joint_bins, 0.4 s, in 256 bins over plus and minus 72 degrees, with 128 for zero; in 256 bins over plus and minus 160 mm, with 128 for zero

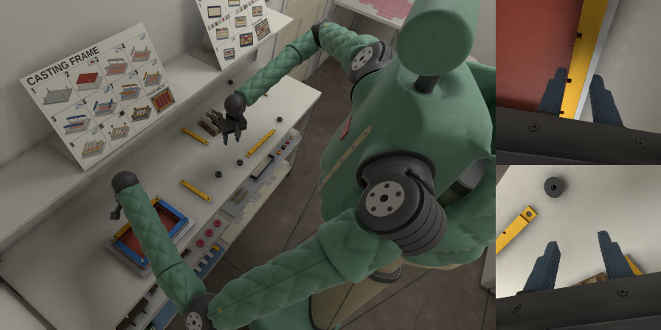R joints 27 71 -64 124 55 -73 -71, 492 -385 931, -1 0 -100, 82 57 -1, 47. L joints 39 20 -56 83 42 -93 -68, 775 44 884, -1 0 -100, 90 -43 -1, 30. Torso joints 941. Base. Camera 389 625 2027, 1 -63 -78, -98 -15 12

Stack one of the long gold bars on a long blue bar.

116 138 130 129 125 141 162 108 128 128 128 129 127 127 129 73 128 128 128 128
